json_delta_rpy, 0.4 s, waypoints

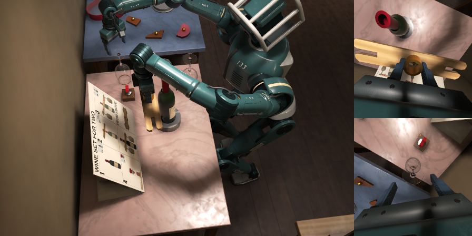R 608 -239 241, 0 -1 -100, 76 65 -1, 88. L 512 136 333, -1 0 -100, -1 100 0, 41. Base. Camera 537 874 1291, -10 -54 -84, -98 20 -1

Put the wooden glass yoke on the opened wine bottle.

{"right": {"position": {"x": -0.1, "y": 0.0, "z": 0.2}, "rotation": {"roll": -0.1, "pitch": -0.1, "yaw": 0.9}}, "left": {"position": {"x": -32.1, "y": -68.1, "z": 32.8}, "rotation": {"roll": -0.1, "pitch": -0.2, "yaw": -4.6}, "grip": 0.29}, "base": {"forward": 0.4, "left": -0.1, "turn_left": 0.0}}
